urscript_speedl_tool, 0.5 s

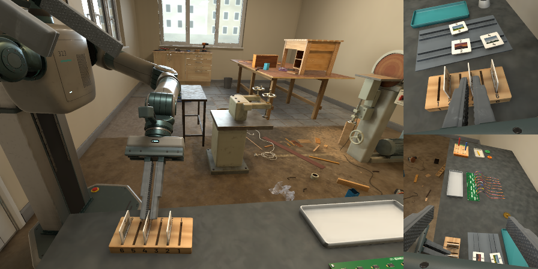R -139 8 255, 84 54 -7, -3 -9 -100, 128. L -100 327 285, 0 65 -76, -100 0 -1, 9. Camera 1180, 1 44 90, 100 -3 0

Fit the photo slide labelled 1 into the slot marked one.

speedl(in_tool([0.000, 0.000, 0.000, 0.00, 0.00, 0.00]), a=5) # right
rq_move(0) # right
speedl(in_tool([0.023, 0.001, -0.019, 0.00, 0.00, 0.00]), a=5) # left
rq_move(255) # left
